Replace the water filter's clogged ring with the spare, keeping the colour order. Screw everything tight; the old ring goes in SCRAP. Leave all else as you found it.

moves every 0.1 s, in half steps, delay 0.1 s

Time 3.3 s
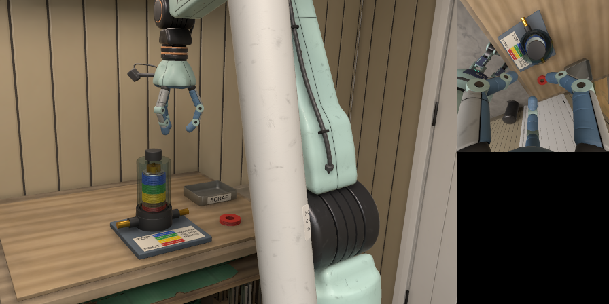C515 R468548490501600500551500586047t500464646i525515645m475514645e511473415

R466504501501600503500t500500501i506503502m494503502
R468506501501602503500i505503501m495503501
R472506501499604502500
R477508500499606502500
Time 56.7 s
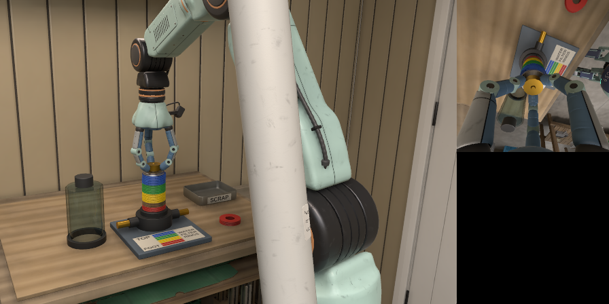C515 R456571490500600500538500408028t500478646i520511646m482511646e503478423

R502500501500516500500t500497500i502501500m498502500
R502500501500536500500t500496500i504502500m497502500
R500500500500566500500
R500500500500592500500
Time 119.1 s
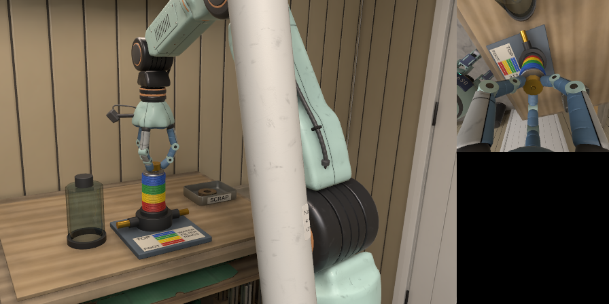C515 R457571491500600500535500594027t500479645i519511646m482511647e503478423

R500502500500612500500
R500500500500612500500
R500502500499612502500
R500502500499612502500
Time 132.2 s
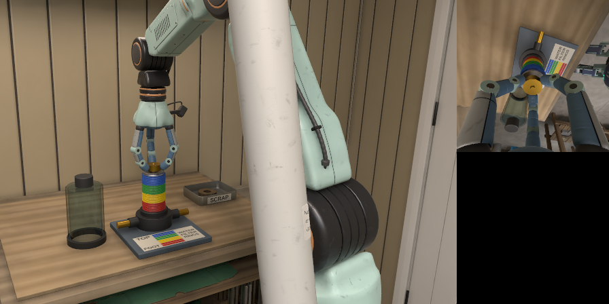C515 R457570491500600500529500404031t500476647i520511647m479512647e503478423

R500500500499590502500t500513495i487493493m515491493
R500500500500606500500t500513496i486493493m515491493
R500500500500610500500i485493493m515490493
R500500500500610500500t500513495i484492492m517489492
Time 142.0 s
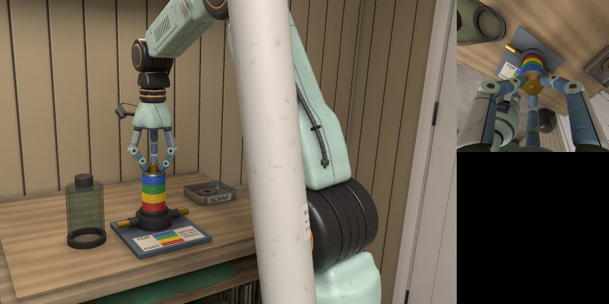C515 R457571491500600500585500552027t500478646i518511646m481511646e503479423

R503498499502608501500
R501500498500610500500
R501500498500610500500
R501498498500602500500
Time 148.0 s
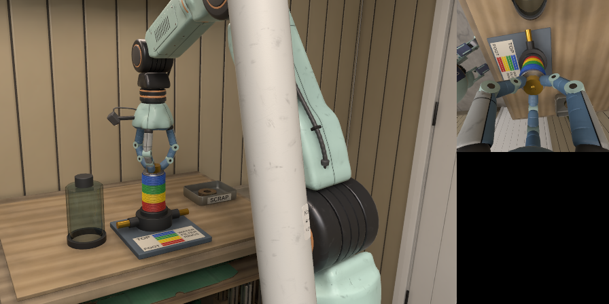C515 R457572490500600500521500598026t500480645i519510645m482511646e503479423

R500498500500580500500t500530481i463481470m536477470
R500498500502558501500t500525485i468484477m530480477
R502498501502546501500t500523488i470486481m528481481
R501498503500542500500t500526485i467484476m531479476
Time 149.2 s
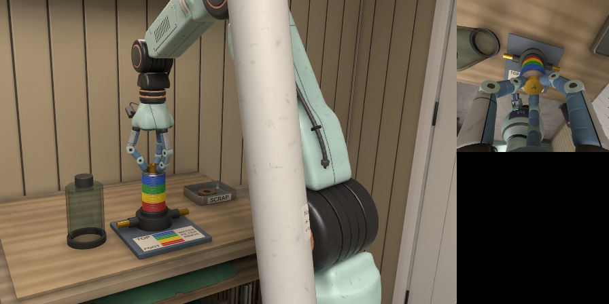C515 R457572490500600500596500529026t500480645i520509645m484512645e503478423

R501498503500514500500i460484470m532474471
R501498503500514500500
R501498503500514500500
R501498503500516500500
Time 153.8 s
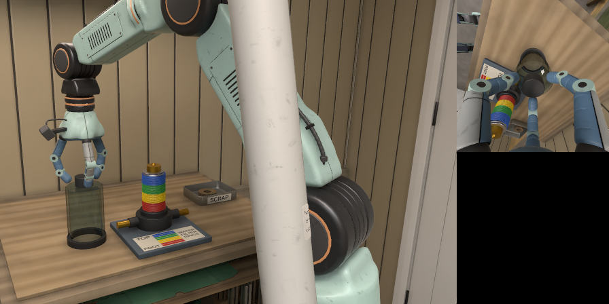C515 R422575472500600500446500584052t500466646i530517646m471517646e488486423

hold
Rt500504500i496498500m504498500
hold
Rt500504500i497498500m504498500
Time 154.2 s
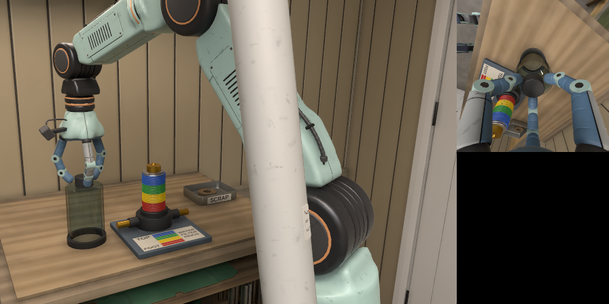C515 R422575472500600500446500584042t500472646i525515646m475514646e488485423

Rt500504500i497498500m504498500
Ri497498500m499500500
Rt500499500i499500500m501499500
Rt500508497i489494495m512493495
Rt500515493i480489490m522488489
Rt500516493i480488490m521488489
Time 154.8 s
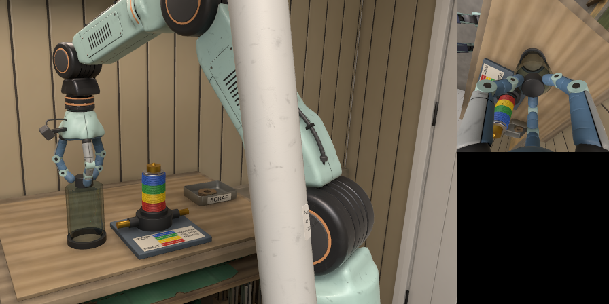C515 R422575472500600500446500584035t500475646i522513646m478513646e488485423

R500490500500488500500
R500476500500468500500
R500454500500444500500
R500434500500418500500t500516493i480488489m521488489
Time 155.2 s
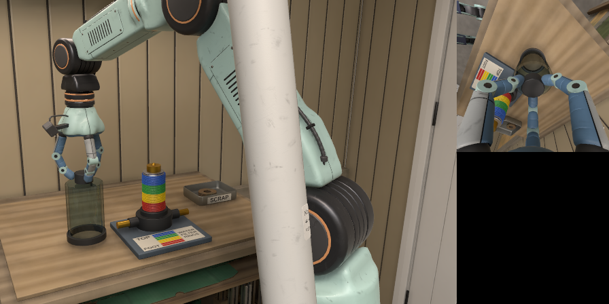C515 R422571472500600500433500574034t500476646i522512646m478513646e489485423

R504422501500404500500t500518492i477487488m523486487
R506416502500400500500t500520490i475485485m526485484
R509418503501402498500t500521490i473485484m527484483
R513418507501404498500i474485484
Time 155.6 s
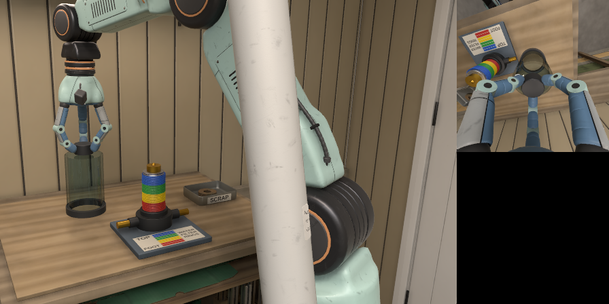C515 R422554473499600500401499512033t500476645i521512646m479512646e491483421

R519418511501406498500m527484484
R527420514500406500500
R536424517500406500500
R545432522501410498500
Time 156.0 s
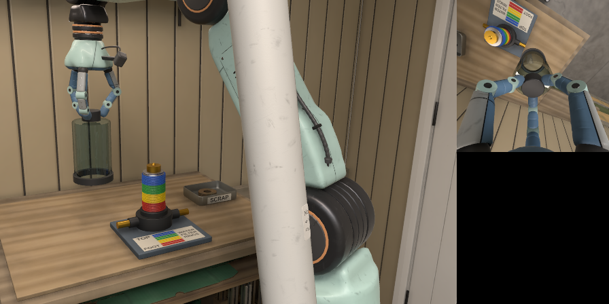C515 R427536475499600500417499444033t500476645i521512645m479512646e494481420

R556444528501414498500
R566456534501418498500
R574470537501418498500
R575486539501420498500
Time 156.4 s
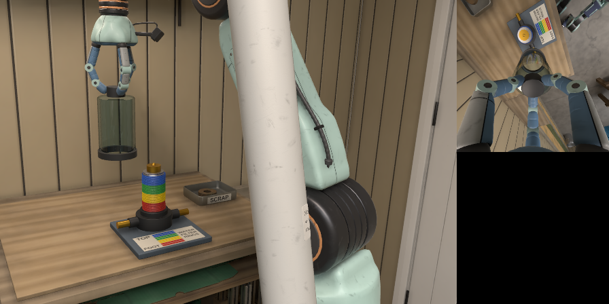C515 R440525482500600500467500406033t500476645i521512645m479512646e499479421

R573500539501420498500
R566516534501418498500
R547524523501432498500
R522526510501460498500
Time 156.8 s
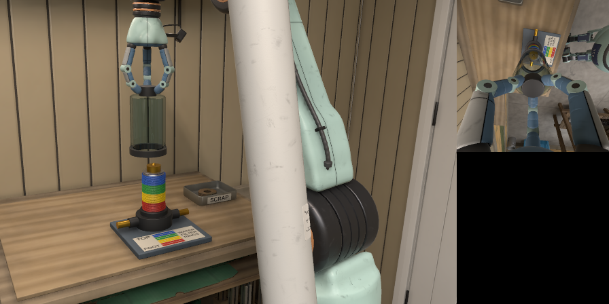C515 R455527490500600500526500403033t500476645i521512645m479512646e505476420

R508520503500482500500
R502510501
R500502500
hold
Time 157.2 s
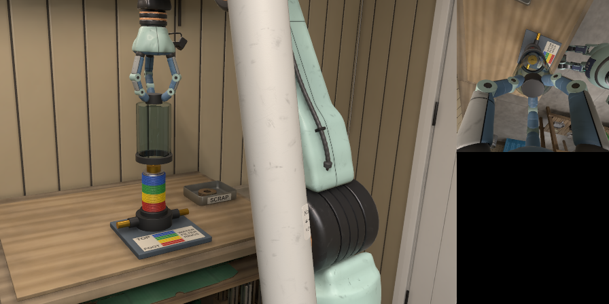C515 R457530490500600500538500408033t500476645i521512645m479512646e506476419

hold
R500500500
hold
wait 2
R500520500
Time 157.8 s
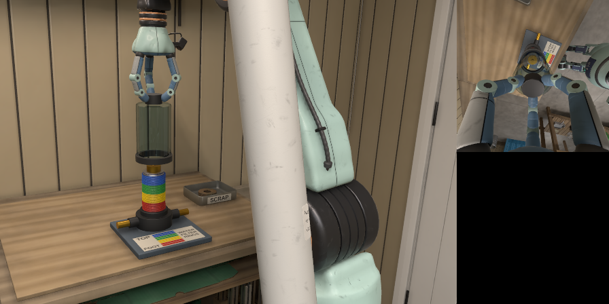C515 R457530490500600500538500407033t500476645i521512645m479512646e506476419

R499542502
R499556502
R500564500
R500568500m526483484
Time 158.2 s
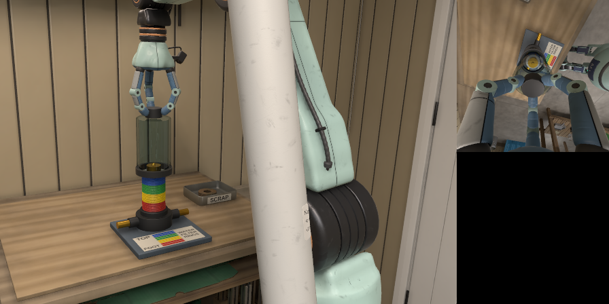C515 R457540491500600500538500407033t500476645i521512645m479512646e506476419

R498568499
R498564499
R500560500
R502542501
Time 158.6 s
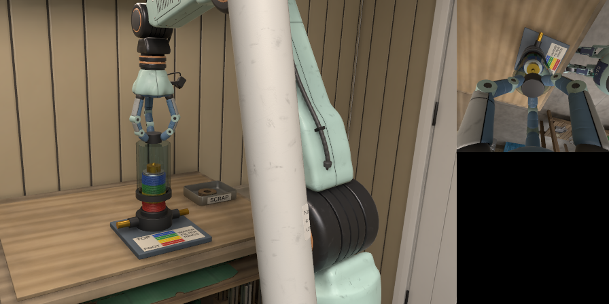C515 R457555491500600500538500407033t500476645i521512645m479512646e506476420

R500524500
R501516498
R501514498
R500508500
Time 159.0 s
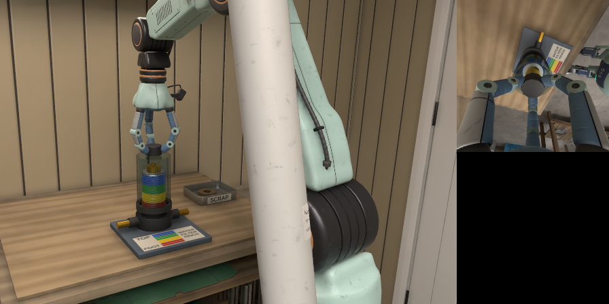C515 R457561491500600500538500407033t500476645i521512645m479512646e505477421

hold
hold
R500502500500546500500
R500502500500594500500
R500502500500610500500
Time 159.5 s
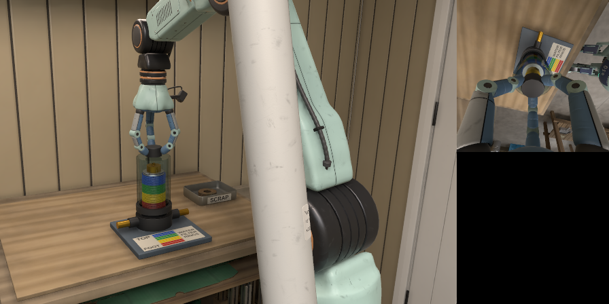C515 R457561491500600500525500403033t500476645i521512645m479512646e505477421

R500502500500610500500
R500502500500612500500
R500502500500612500500
R500502500500612500500
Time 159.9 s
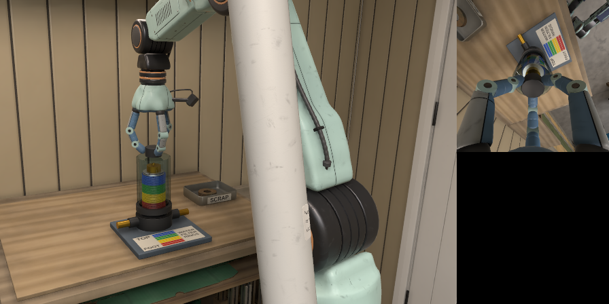C515 R457561491500600500445500416033t500476645i521512645m479512646e505477421

R500502500499610502500
R500502500499612502500t500522490i475484485
R500502500500612500500
R500502500500610500500
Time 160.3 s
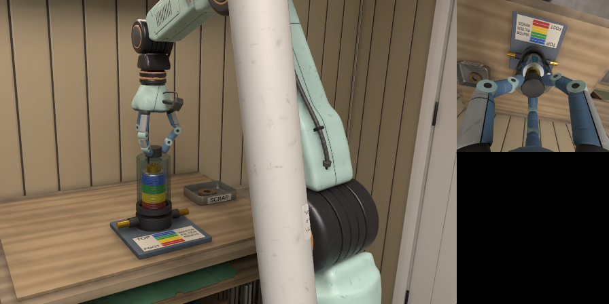C515 R457561491500600500401500485033t500476645i521512645m479512646e505477421

R500502500500610500500
R500502500500614500500
R500502500501612503500
R501502498501612503500
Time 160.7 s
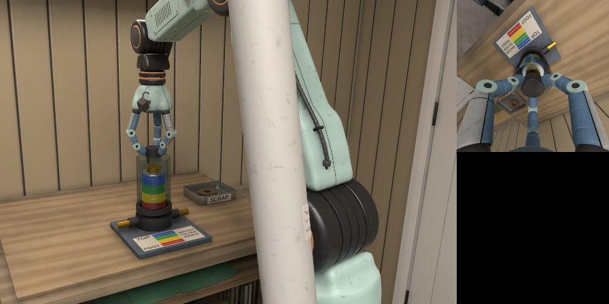C515 R457562491501600500423501563033t500476645i521512645m479512646e504477422

R500502500500610500500
R500502500500610500500
R500502500502612501500
R500502500501612503500
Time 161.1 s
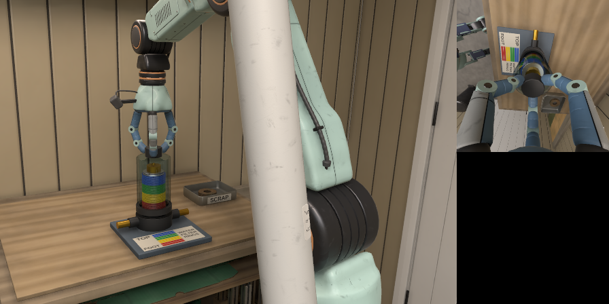C515 R457562491500600500495500600033t500476645i522512645m479512646e504477421

R500502500499612502500
R500502500500612500500
R500502500500612500500
R500502500502612501500
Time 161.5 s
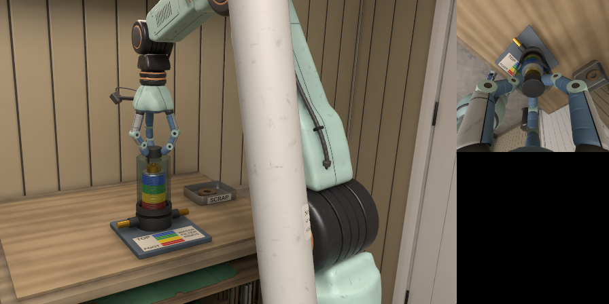C515 R457562491500600500571500571033t500476645i522512645m479512646e504477422

R500502500502612501500
R500502500500612500500
R500502500500612500500
R500502500500610500500
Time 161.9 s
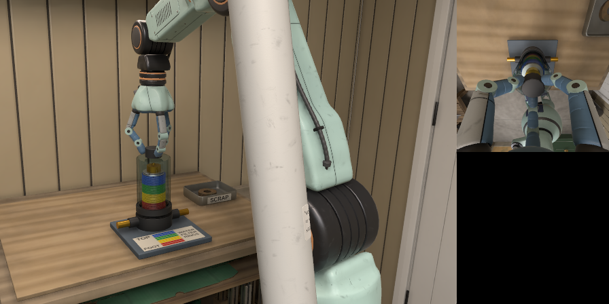C515 R457562491500600500600500494033t500476646i522512645m479512646e504477421

R500502500500604500500t500522489i474485484m525482484
R500502500500564500500
R500502500500524500500
hold
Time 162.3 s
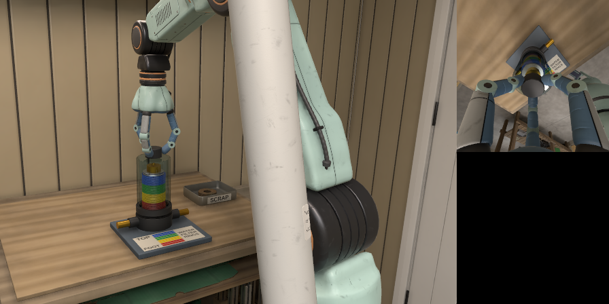C515 R457562491500600500573500432033t500476645i521512645m479512646e504477422

hold
R500500500500500500500
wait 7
Rt500521490i475486486m524483486
R500502500500498500500t500510496i487493495m512491495
R500502500501494498500t500499500i500500501m500500501
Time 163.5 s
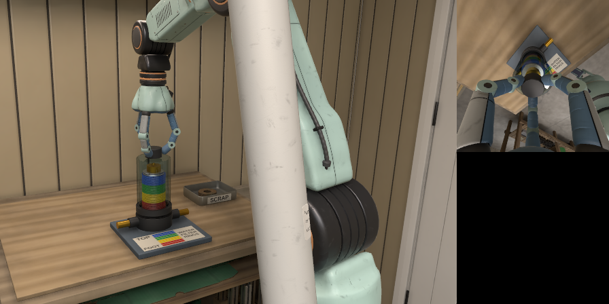C515 R457562491500600500572500430033t500476646i521512645m479512646e504477421

R500502500501482498500t500498500i502501500m498501500
R500504500500466500500t500497500i503501500m498502500
R500504500500434500500
R500500500500406500500
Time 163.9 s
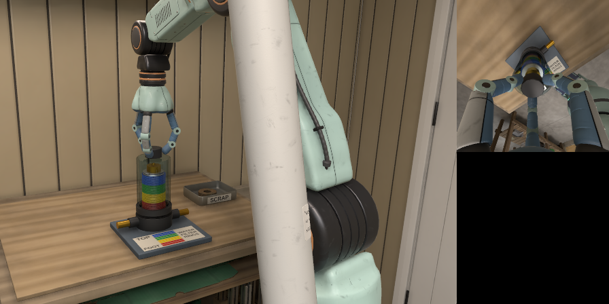C515 R457562491500600500581500441038t500473646i523514646m476513646e504477421

R500498500500394500500
R500500500500392500500t500499500i501501500m498501500
R500500500500392500500t500498500i502501500
R500500500500392500500i502502500m498501500
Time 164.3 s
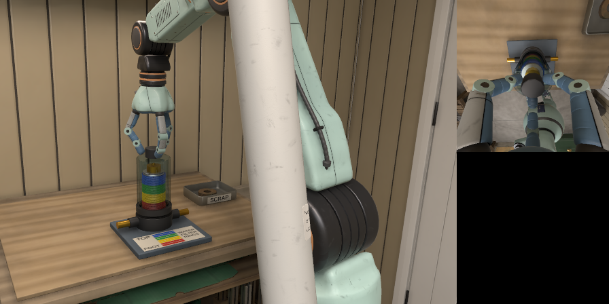C515 R457562491500600500599500512041t500471646i525514646m476514646e504477421

R500500500501392498500
R500500500501392498500t500499500m499501500
R500498500498392499500t500499500
R500498500498394499500t500500501
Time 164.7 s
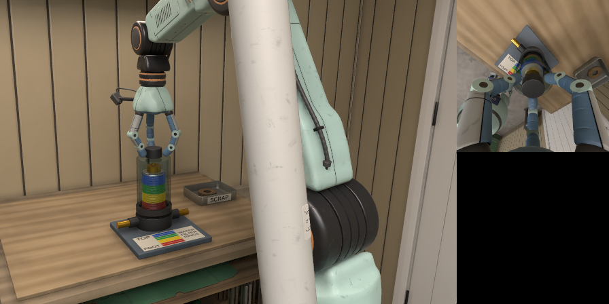C515 R457562491500600501559499581045t500470646i527515646m474515646e504477421

R500500500500392500500
R500500500500392500500
R500500500501394498500
R500500500501392498500
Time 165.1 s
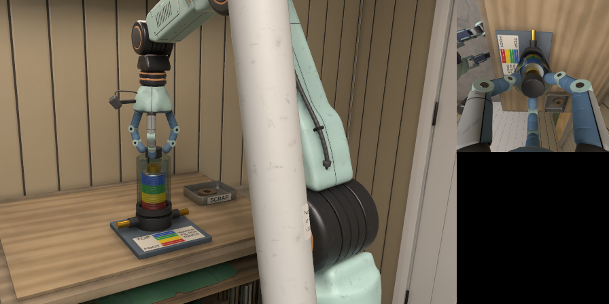C515 R457562490500600500482500598046t500469647i527515646m473516646e505477421

R500500500498392499500
R500500500498392499500
R500500500500394500500
R500500500500394500500
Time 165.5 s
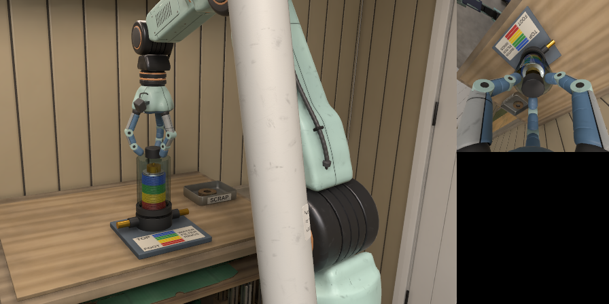C515 R457562491500600500416500554046t500470647i527515646m473516646e504477421

R500500500501392498500
R500500500501390498500
R500498500500392500500
R500498500500392500500
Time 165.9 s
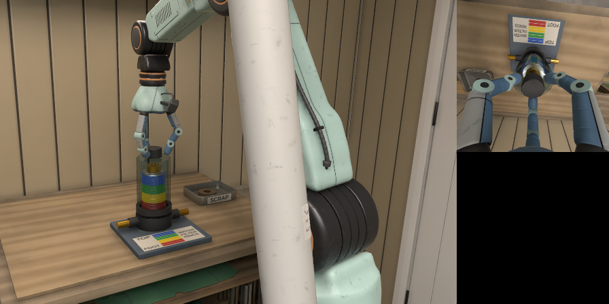C515 R457562491500600500403500476046t500470647i527515646m473516646e504477421

R500500500501392498500
R500500500501392498500
R500500500498392499500
R500500500498392499500
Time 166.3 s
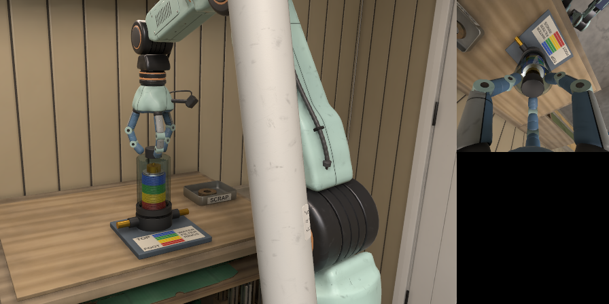C515 R457562491500600500451500413046t500470647i527515646m473516646e505477421

R500500500500392500500
R500500500500398500500
R500500500500438500500
R500500500500478500500
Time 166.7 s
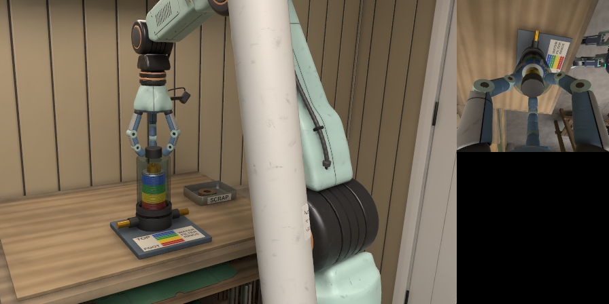C515 R457562491500600500528500404046t500470647i527515646m473516646e504477421

hold
hold
Rt500505500i497498501m504498500
R500500500500502500500
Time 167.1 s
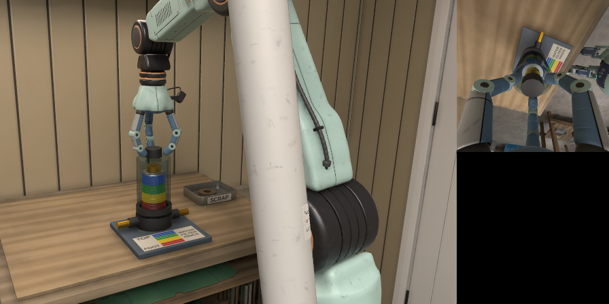C515 R457562490500600500537500407045t500470647i527515646m473516646e504477421

Rt500506500i496498500m504498500
R500500500500504500500t500501500i495497500m504497500
R500500500500512500500i495497499m504497500
R500500500500526500500t500503499i499499500m501499500
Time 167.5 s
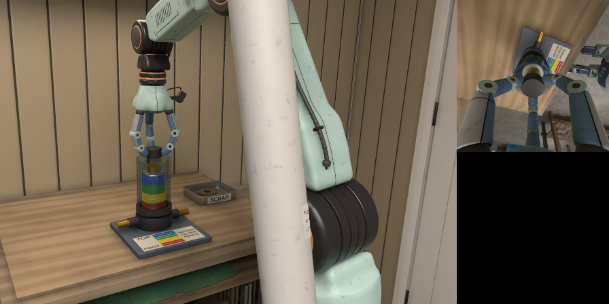C515 R457562491500600500535500406037t500473647i523513647m477513647e504477421

R500500500502560501500t500509497i492496497m507496497
R500500500502592501500t500515494i485493493m514491493
R500500500500604500500t500518493i480490490m518487490
R500500500500608500500t500517493
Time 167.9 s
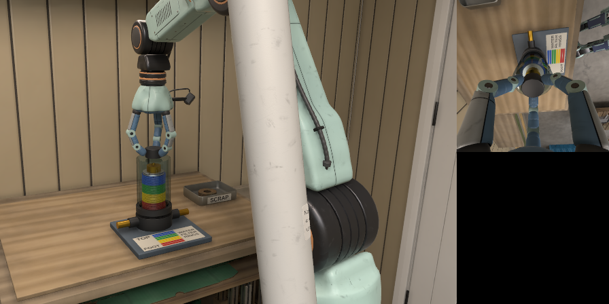C515 R457562491500600500484500401034t500475647i522512646m479514646e505477421

R500500500499610502500t500516493
R500500500499610502500
R500500500500610500500i481491491
R498500499500610500500
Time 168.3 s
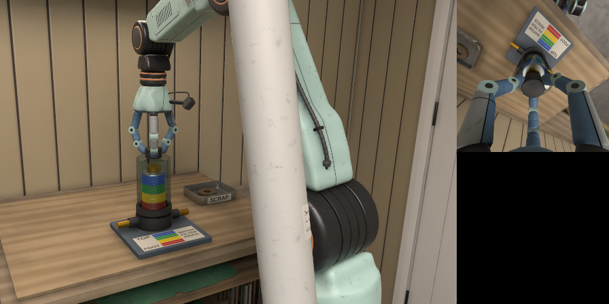C515 R457562491500600500417500444033t500476646i522512646m479514646e505477421

R498500499500610500500
R500500500500608500500
R500500500502610501500
R500500500501610503500
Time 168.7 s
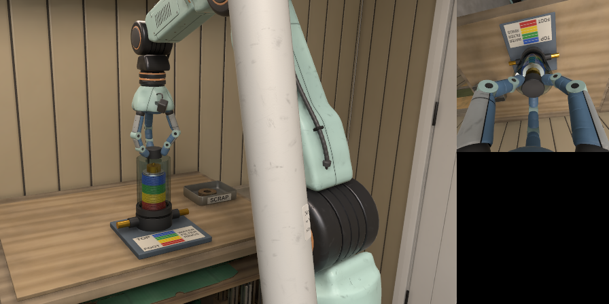C515 R457562491501600500403501523033t500476646i522512646m479514646e504477422

R500500500499610502500
R500500500500610500500t500515494i481491491m517486491
R500500500500608500500
R500498500502610501500
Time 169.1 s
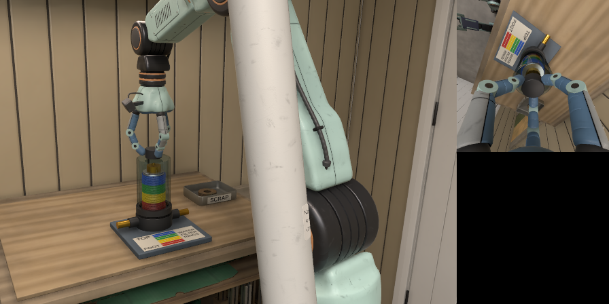C515 R457562490501600500450500587033t500476646i521512646m479514646e504477421

R500500500502610501500
R500500500501610503500
R502500501499610502500
R502500501500610500500
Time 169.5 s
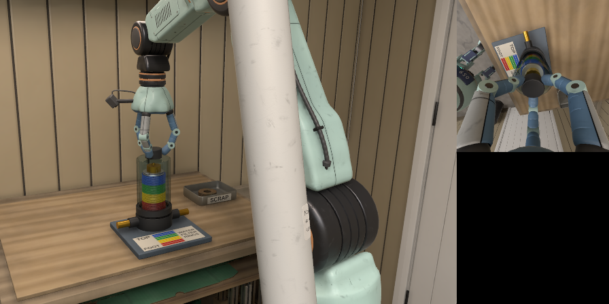C515 R457562491500600500530500595033t500476646i521512646m479513646e504477421

R500500500500610500500
R500500500502608501500i480492491m517486490
R502500501502610501500
R501500498500608500500
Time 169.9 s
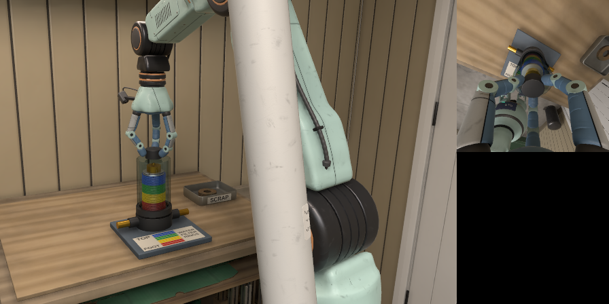C515 R457562491500600500591500543033t500476646i521512646m478513646e504477422

R501500498500610500500
R501500498500610500500
R501500498502610501500
R501500498502602501500
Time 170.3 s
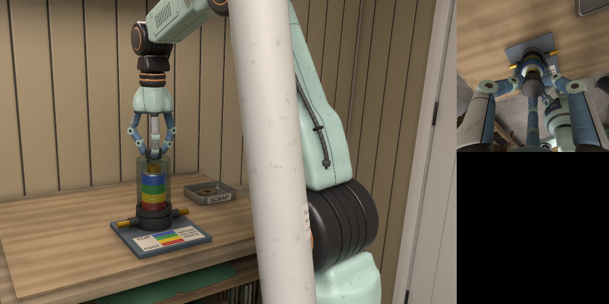C515 R457562491500600500593500463033t500476646i521512646m478513646e504477422

R501498498500564500500
R501498498500524500500
R501500498500504500500
hold
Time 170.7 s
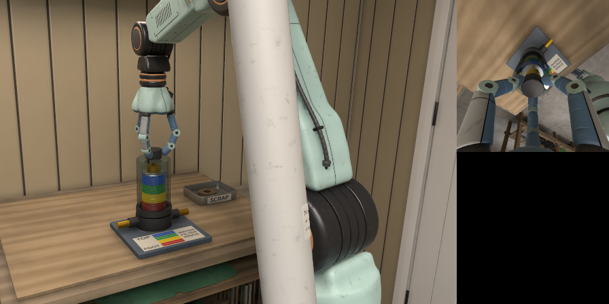C515 R457562491500600500572500430033t500475647i521512646m478513646e504477421

Rt500512495i485494493m514490493
Rt500504499i495498498m505496498
R498498499500496500500t500499500i501501500m499501500
R498498499500482500500t500497500i503502500m497502500
R500500500500464500500t500495500i504502500m496502500
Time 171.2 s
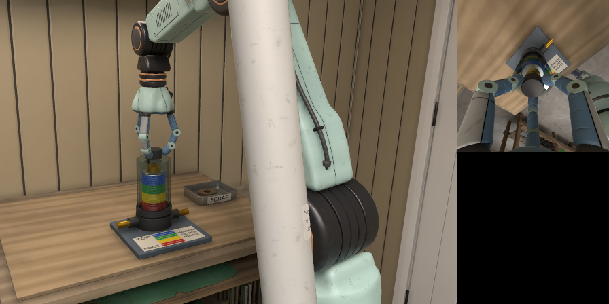C515 R457562491500600500574500432037t500474647i522513647m477514647e504477421

R500500500500434500500m497502500
R500500500501406498500m498501500
R500500500501396498500
R500500500498394499500i501501500
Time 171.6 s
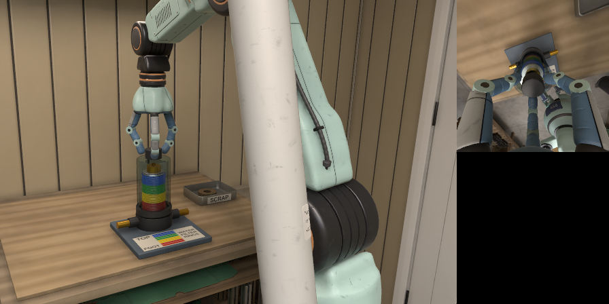C515 R457562491500600501598500482045t500469647i526515647m474515647e504477421

R500500500498392499500
R500500500500390500500
R500500500500390500500
R500500500500394500500
